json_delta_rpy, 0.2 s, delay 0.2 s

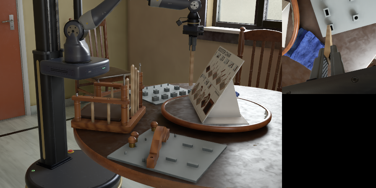R 631 269 257, 0 0 -100, -93 37 -1, 9. Base. Camera 1407 -1475 535, -51 82 -27, 85 53 1

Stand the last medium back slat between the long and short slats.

{"arm": {"position": {"x": 1.8, "y": -48.2, "z": 2.9}, "rotation": {"roll": 0.1, "pitch": 0.0, "yaw": 3.6}, "grip": 0.00}}
